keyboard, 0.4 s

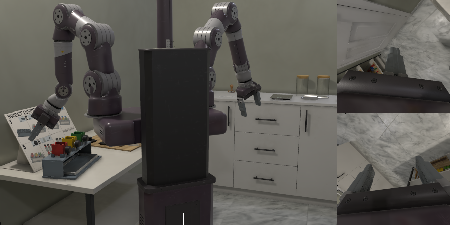R 389 323 1784, 28 92 27, -75 38 -54, 94. L -531 362 1424, -58 81 -8, 80 59 11, 0. Base. Camera 592, 0 19 98, 100 1 0

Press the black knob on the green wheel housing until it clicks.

R> a23 f7 w57 i1 q16 l4 L> a2 f3 w67 e16 l5
